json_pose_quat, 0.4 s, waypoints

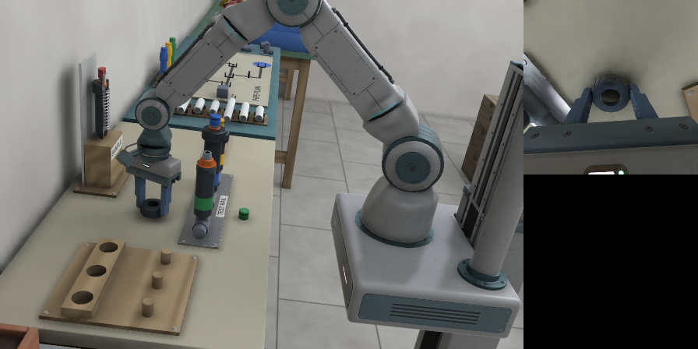R 578 -54 844, -1 0 -100, 91 -42 -1, 53. Camera 390 1003 1469, -3 -90 -44, -99 -2 12
{"arm": {"position": [0.578, -0.054, 0.844], "rotation": [0.004, -0.844, -0.536, 0.003], "gripper": 0.053}}

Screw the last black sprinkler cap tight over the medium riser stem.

{"arm": {"position": [0.572, -0.051, 0.936], "rotation": [0.003, -0.700, -0.714, -0.001], "gripper": 0.047}}
